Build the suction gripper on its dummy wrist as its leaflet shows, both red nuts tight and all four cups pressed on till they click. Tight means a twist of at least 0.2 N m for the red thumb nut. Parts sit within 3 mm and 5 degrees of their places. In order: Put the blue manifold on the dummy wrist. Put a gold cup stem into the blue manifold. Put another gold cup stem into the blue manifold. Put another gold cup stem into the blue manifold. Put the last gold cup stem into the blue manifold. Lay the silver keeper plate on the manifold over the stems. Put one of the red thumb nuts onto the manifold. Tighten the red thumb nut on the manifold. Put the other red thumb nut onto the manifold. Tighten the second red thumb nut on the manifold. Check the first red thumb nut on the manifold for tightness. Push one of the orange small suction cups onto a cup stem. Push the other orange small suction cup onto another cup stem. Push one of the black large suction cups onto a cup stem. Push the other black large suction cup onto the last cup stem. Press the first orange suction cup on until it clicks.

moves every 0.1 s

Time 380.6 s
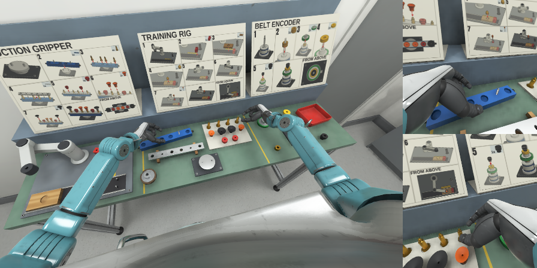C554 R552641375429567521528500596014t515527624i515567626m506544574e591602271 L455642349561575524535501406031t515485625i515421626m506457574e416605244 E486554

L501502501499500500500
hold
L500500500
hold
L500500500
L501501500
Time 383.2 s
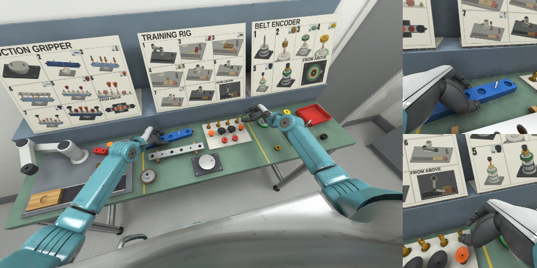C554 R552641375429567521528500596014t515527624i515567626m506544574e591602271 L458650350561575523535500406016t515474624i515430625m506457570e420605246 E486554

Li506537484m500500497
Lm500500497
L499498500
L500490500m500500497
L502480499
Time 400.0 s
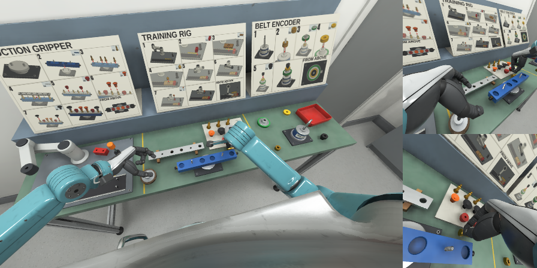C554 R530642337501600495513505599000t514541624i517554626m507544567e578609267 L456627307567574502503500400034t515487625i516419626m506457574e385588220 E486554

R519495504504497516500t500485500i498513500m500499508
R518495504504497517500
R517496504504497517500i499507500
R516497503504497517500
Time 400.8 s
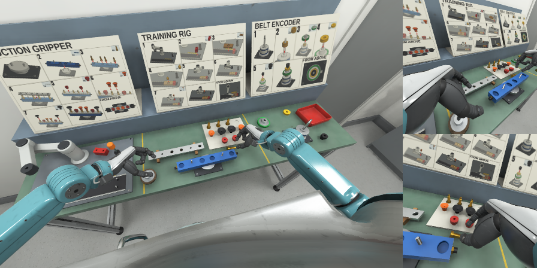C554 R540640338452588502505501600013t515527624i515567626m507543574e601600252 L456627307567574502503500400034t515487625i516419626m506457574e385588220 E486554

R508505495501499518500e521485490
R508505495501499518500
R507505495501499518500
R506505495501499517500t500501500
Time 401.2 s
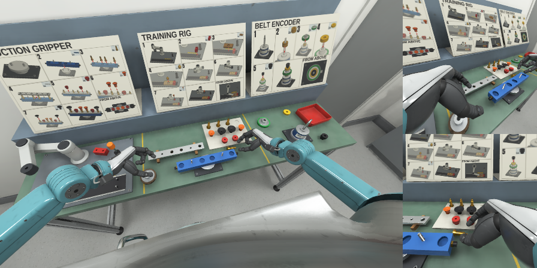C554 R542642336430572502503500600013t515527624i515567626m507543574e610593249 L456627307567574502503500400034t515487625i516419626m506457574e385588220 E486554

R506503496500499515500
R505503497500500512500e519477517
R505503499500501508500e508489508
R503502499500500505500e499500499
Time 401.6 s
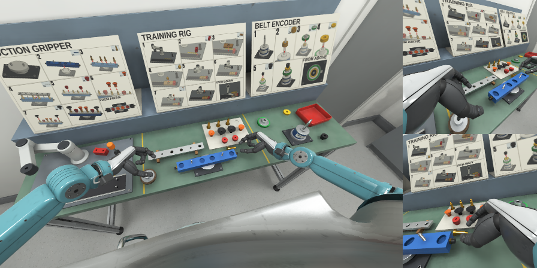C554 R544643335421561502503500600012t515528624i515567626m507543574e617585254 L456627307567574502503500400034t515487625i516419626m506457574e385588220 E486554

Re496505495
R499500499500500502500
hold
R500500500
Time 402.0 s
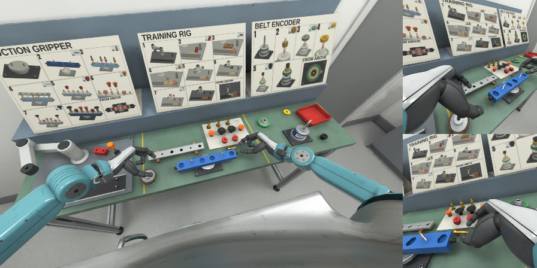C554 R544643334419559502503500600012t515528624i515567626m507543574e616587252 L456627307567574502503500400034t515487625i516419626m506457574e385588220 E486554

hold
hold
R494503502505498498500t500503500i500497500
R489507504509495496500t500502500
R486509505511494495500t500501500i500499500
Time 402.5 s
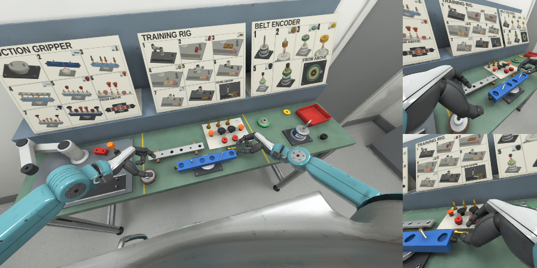C554 R541645336421562503498492600009t515530624i515564626m507543574e612591251 L456627307567574502503500400034t515487625i516419626m506457574e385588220 E486554

R487509505511495496500t500501500i500498500
R489509503508496497500t500506499i501493498m500500499
R492509502505498498500t500499500i500499500m500500501
R494508502t500504499i500496499m500500499
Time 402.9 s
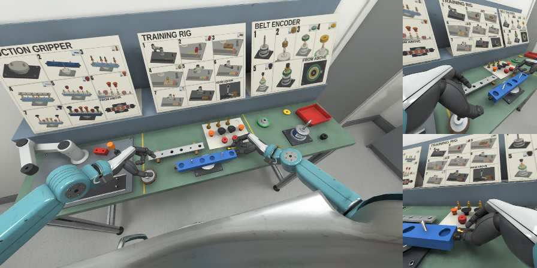C554 R537649337423564507493481598005t515532624i516561625m507543574e604598249 L456627307567574502503500400034t515487625i516419626m506457574e385588220 E486554

R495507501t499498501i499503501m500500501
R497506500t500502500i500498500m499500500
R498504500t500506498i501494498m500500497
R498503501t500499500i500502500m500500501
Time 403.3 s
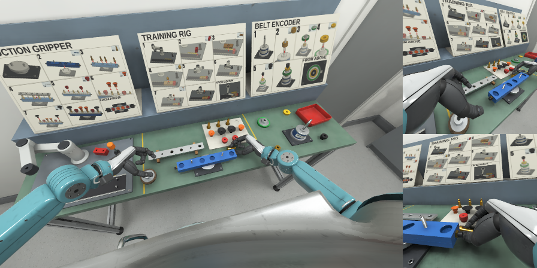C554 R535651337423564507493481598000t515535623i516558624m506543572e601600249 L456627307567574502503500400034t515487625i516419626m506457574e385588220 E486554

Rm500500501
R500502500i499507502
R500501500t500498501i499503501
hold
Rt499498501
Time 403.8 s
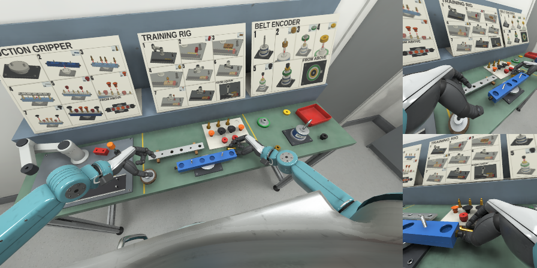C554 R535651337423564507493481598006t516533624i515563626m506543574e600601249 L456627307567574502503500400034t515487625i516419626m506457574e385588220 E486554

Ri500501500
R500502499
R500503498
Rt499497501i499500500
R500502498t498496501
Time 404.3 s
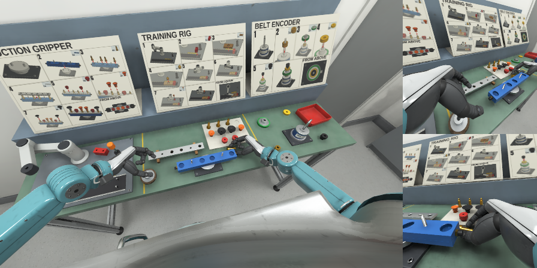C554 R536652337424564507493481598005t517534624i515563626m506543574e600601249 L456627307567574502503500400034t515487625i516419626m506457574e385588220 E486554

Rt497495501
Ri500501500
Rt496494501
hold
Rt497499500i500498500
Rt498503500i500496500
hold
Rt498503500i500495500
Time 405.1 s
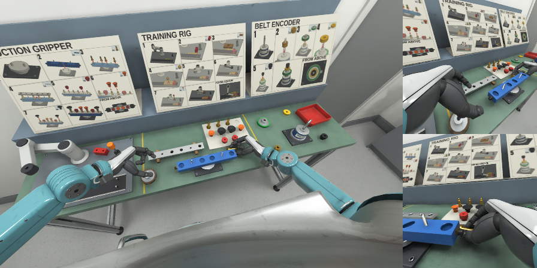C554 R536652337423564507493481598001t517536624i515561626m506543574e600601249 L456627307567574502503500400034t515487625i516419626m506457574e385588220 E486554

Rt498504500i500499500
Rt498501499i500498499
Rt498504498i501494498m500500498
Rt499505498i502491497m500500497
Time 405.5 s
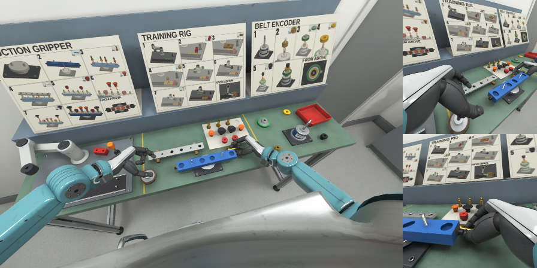C554 R535652337424564507493481598000t517537624i516559626m506543573e600601249 L456627307567574502503500400034t515487625i516419626m506457574e385588220 E486554

hold
Ri501493498m500500497
Rm500500497
Rm500500497
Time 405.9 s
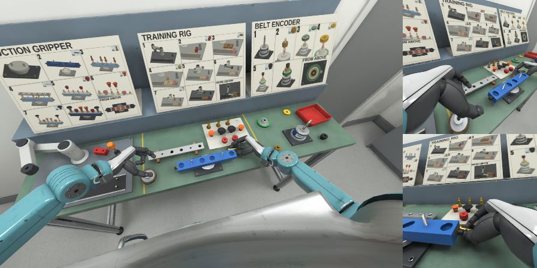C554 R535652337424564507493481598000t517537624i516559625m506544570e600601249 L456627307567574502503500400034t515487625i516419626m506457574e385588220 E486554

hold
R500500500t499506498m500500497
R501497500
R503492500t499505498i501495498m500500497
R508488500t499502499i500498499m500501498
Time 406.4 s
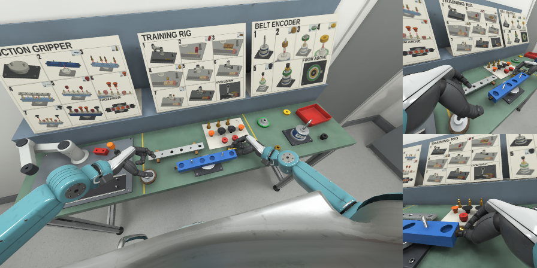C554 R536650337424564507493481598000t516540623i517555624m506544566e602600249 L456627307567574502503500400034t515487625i516419626m506457574e385588220 E486554

R513485500i499500500m500501500
R515485500t499499501i499500501m500500501
R514486500500499500500t499497502i499503502m500499509
R511490500t499500501i500498501
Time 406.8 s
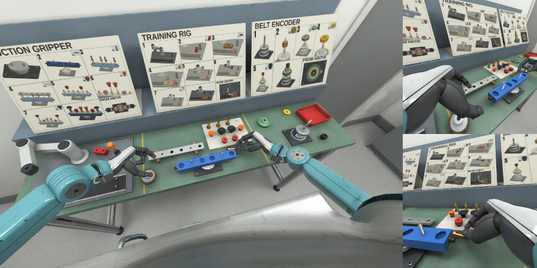C554 R542644337424564506492481598000t515539624i516556625m506544568e608595248 L456627307567574502503500400034t515487625i516419626m506457574e385588220 E486554

R507494501t500503501i501496501
R503497500t500505500i501494499
hold
R500500500t500504499i500495499
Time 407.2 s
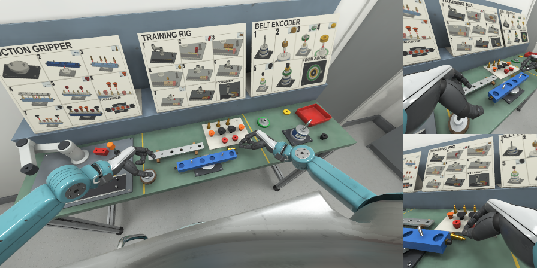C554 R544642337424564506492481598000t515540625i517553626m506543574e609594248 L456627307567574502503500400034t515487625i516419626m506457574e385588220 E486554

Ri501494498m500500498
R496503500499500500500t500502499i500496499
R491507500497500499500t500497500i499503500m500500499
R489509500496499498500t500492500i499509500m500500501
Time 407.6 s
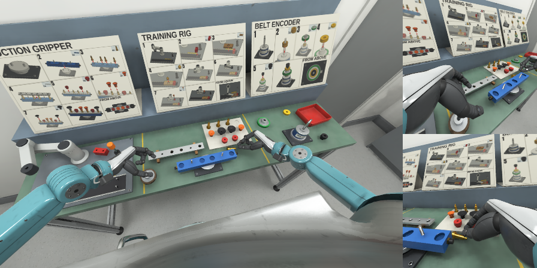C554 R542644337424565505492483598000t515540625i516552626m506543573e609594249 L456627307567574502503500400034t515487625i516419626m506457574e385588220 E486554

R489509501496499498500t500492500i499510500
R490509500497500499500
R491509500498500499500m500500501
R493508500
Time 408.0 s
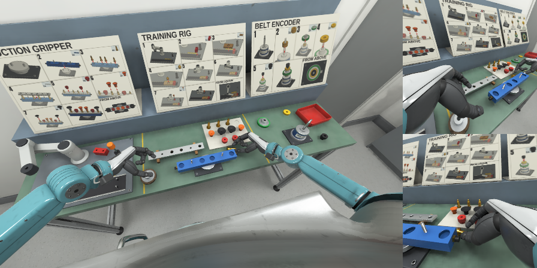C554 R538648337425567501491488599006t515532625i516562626m506544574e609594254 L456627307567574502503500400034t515487625i516419626m506457574e385588220 E486554

R495507501
R496507501
R497506500
R498504500
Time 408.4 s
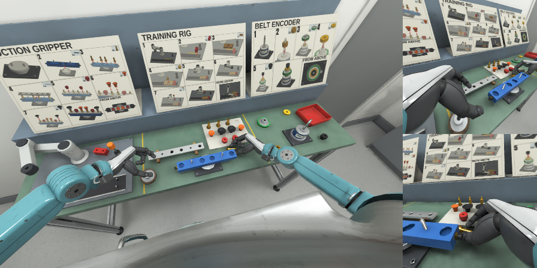C554 R536651337425567501490488599006t515532625i516562626m506544575e606596254 L456627307567574502503500400034t515487625i516419626m506457574e385588220 E486554

R499502500
R499501500
hold
hold
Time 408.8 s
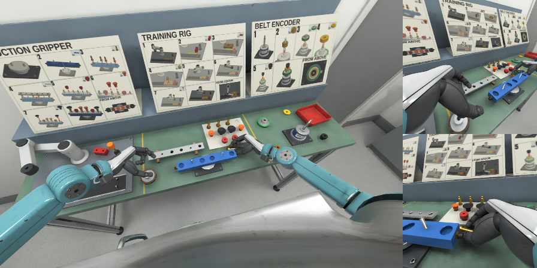C554 R535651337425567501490488599006t515532625i516562626m506544575e606597254 L456627307567574502503500400034t515487625i516419626m506457574e385588220 E486554

hold
Rt500505500i500496500
Rt500506500i500494500
Rt500506500
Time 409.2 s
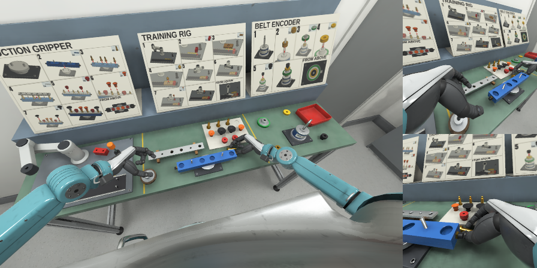C554 R535651337425567501490488599002t515535625i516559626m506544575e606597254 L456627307567574502503500400034t515487625i516419626m506457574e385588220 E486554

Ri501495500
Rt501504498i501495498m500500499
Rt500506497i501493497m500500497
Rt500508497i501492497
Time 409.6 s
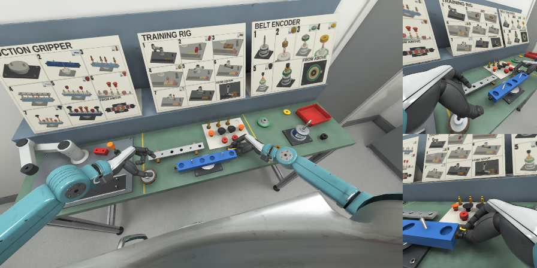C554 R535651337425567501490488599000t515536624i516557626m506544573e606597254 L456627307567574502503500400034t515487625i516419626m506457574e385588220 E486554

Rm500500497
Rt501508499m500500497
hold
Rm500500497
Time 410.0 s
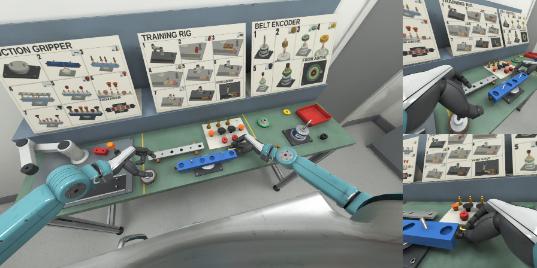C554 R535651337425567501490488599000t515536625i516557626m507544570e606597254 L456627307567574502503500400034t515487625i516419626m506457574e385588220 E486554

R501501499
R504501498m500500497
R506501496
R509500496
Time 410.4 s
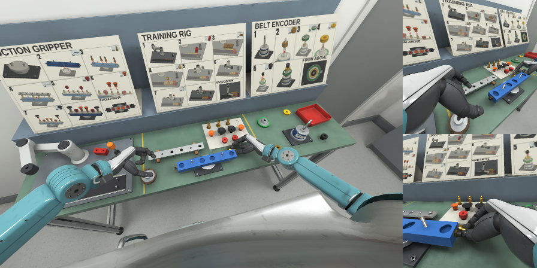C554 R537651336425567501490488599000t515537625i516557626m507544567e606596253 L456627307567574502503500400034t515487625i516419626m506457574e385588220 E486554

R511500497
R512501497
R512501497
R513501498
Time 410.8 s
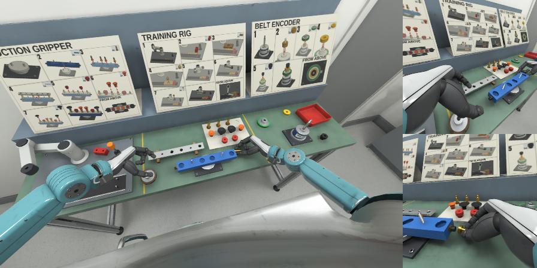C554 R542651335425567501491488599000t516537625i516557626m507544566e607596250 L456627307567574502503500400034t515487625i516419626m506457574e385588220 E486554

R512500498
R510500499
R507501499
hold
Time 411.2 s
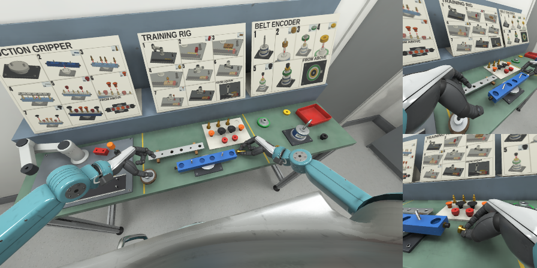C554 R546651334425567501490488599000t516537625i516557626m507544566e607596248 L456627307567574502503500400034t515487625i516419626m506457574e385588220 E486554

R502501500
hold
hold
hold
Rt500505498i501495499
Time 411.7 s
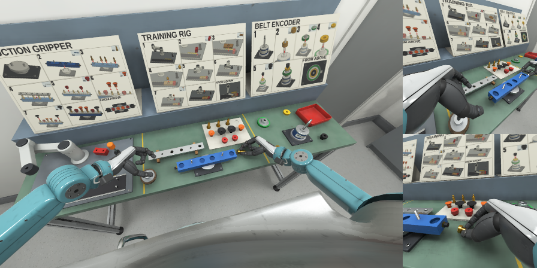C554 R546651334425567501490488599000t516537625i516557626m507544566e607596248 L456627307567574502503500400034t515487625i516419626m506457574e385588220 E486554

Rt500502500i500498500
Rt500499500i500501500
Rt500498500
Rt500498500i500502500
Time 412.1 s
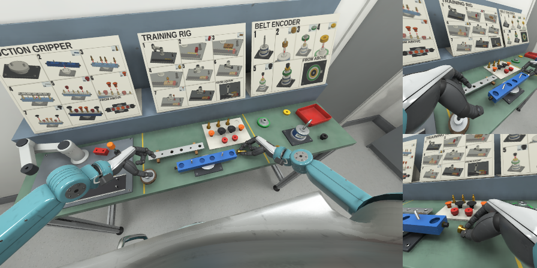C554 R546651334425567501491488599001t516536625i516559626m507544566e607596248 L456627307567574502503500400034t515487625i516419626m506457574e385588220 E486554

Rt500497500i500502500
Rt500493499i499506499m500500502
Rt499493499i499506499m500501503
Rt499494499i500504499m500501504
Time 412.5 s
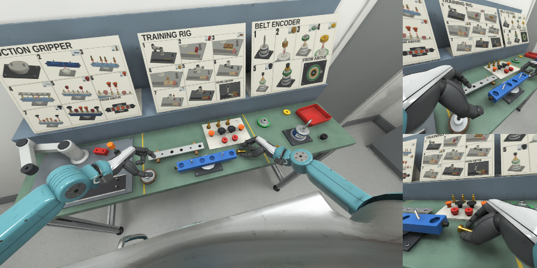C554 R546652334426567501490488599009t516530624i515564625m507544568e607596248 L456627307567574502503500400034t515487625i516419626m506457574e385588220 E486554

Ri500501500m500501503
R500500500499500500500t499498500i500499500
R499500500495499499500m500500502
R499501501493498499500t499499500
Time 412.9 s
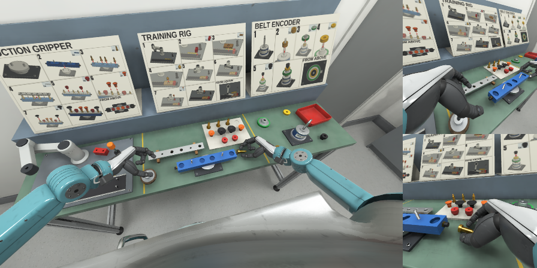C554 R546652334426567498490491599012t515528624i515564625m507545571e609594250 L456627307567574502503500400034t515487625i516419626m506457574e385588220 E486554

R499502502492498498500t499501500
R499502502492498498500t500502500m499500502
R500502501494499499500
R500501501497500499500t499502500m500499501e504494508
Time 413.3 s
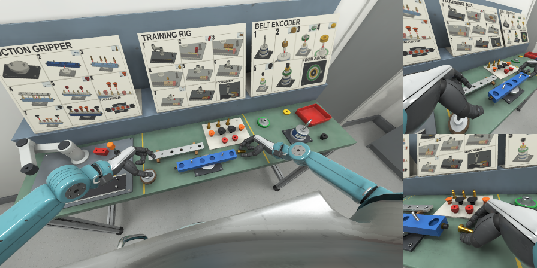C554 R546652334427568489487502599011t515529624i516564625m506544573e612591256 L456627307567574502503500400034t515487625i516419626m506457574e385588220 E486554

R500501500498500499500t500502500i500497500
Rt500504499i500495499m500499497
hold
Rt500499500i499502500m500500502
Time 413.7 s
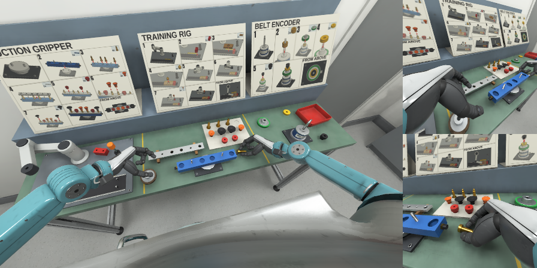C554 R546652334428568488487504599005t515532623i516560624m506543571e613590257 L456627307567574502503500400034t515487625i516419626m506457574e385588220 E486554

Ri499505501m500500502
Ri499506501m500500502
R500501500m500500501
Ri499506501
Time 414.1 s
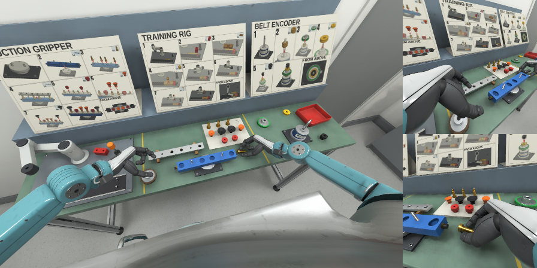C554 R546652334428568488487504599008t515530624i516562625m506543574e613590257 L456627307567574502503500400034t515487625i516419626m506457574e385588220 E486554

Rt500504500i500499501
hold
Ri500498501
Rt500503500i500496500
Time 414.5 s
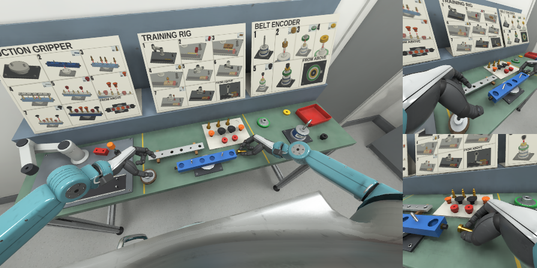C554 R546652335428568488488504599003t515534624i516560626m506543574e613590257 L456627307567574502503500400034t515487625i516419626m506457574e385588220 E486554

Rt500503500i500495500
Ri500495500
Rt500501500i500497499
Rt500505498i501494497m500500498
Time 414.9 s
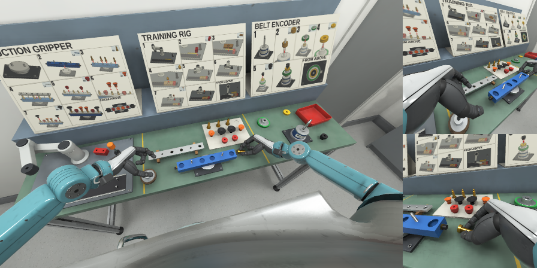C554 R546652335428568488488504599002t515534624i516558626m506543574e613590257 L456627307567574502503500400034t515487625i516419626m506457574e385588220 E486554

Rt500507498i501493497m500500497
Rt500508498i501493498
Rm500500497
Rm500500497
Rm500500497
R500500500
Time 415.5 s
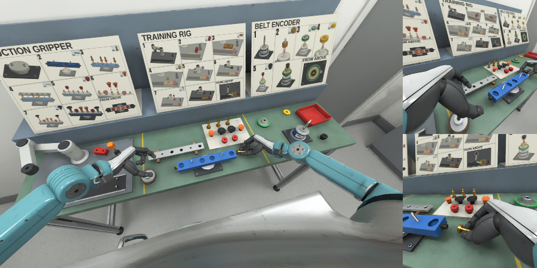C554 R546652334428568488488504599001t515535624i516557625m506544569e613590257 L456627307567574502503500400034t515487625i516419626m506457574e385588220 E486554

R501496500m500500497
R502491500500499500500t501506498i501494498m500500497
R503487501t501504499i501496499
R504488501500500500500
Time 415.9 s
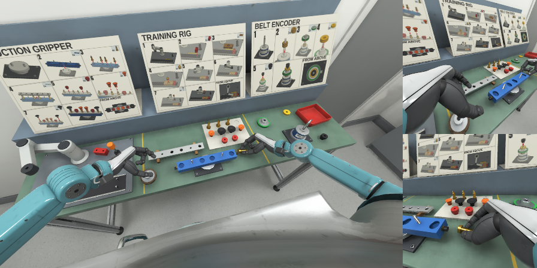C554 R547649334428568487487504599001t515535624i516557626m507544566e615587258 L456627307567574502503500400034t515487625i516419626m506457574e385588220 E486554

R503491500i500497499m500500501
R502494500
R501497500
R501498500
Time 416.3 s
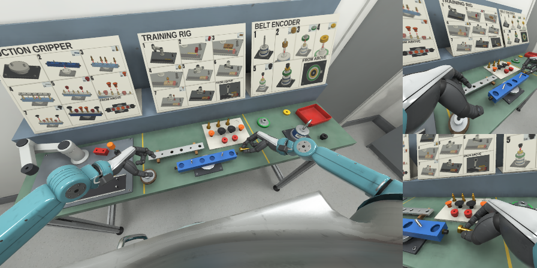C554 R548646334428568488487504599001t515535624i516558626m507544567e617585258 L456627307567574502503500400034t515487625i516419626m506457574e385588220 E486554

hold
hold
hold
R498495499502498493500
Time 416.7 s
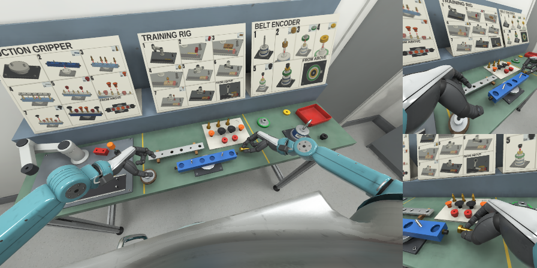C554 R548646334429569488487504599001t515535624i516558626m507544567e617585258 L456627307567574502503500400034t515487625i516419626m506457574e385588220 E486554

R497490498504495486500
R497487497505494484500
R497487497505494484500
R497487497505495484500t501505499i501494499
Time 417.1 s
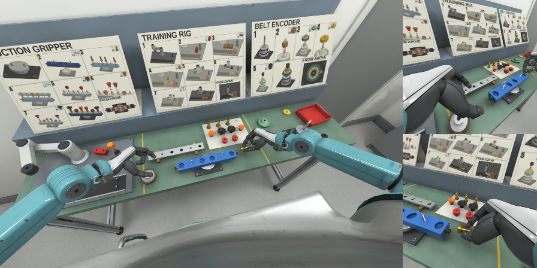C554 R547641333449585488479501598001t515535624i516558626m507544567e621578262 L456627307567574502503500400034t515487625i516419626m506457574e385588220 E486554

R497488497505495483500t501506498i501494498
R496489497505495483500t501504499i501495499
R494490497506495484500
R492492495506495484500i500496499m500500501
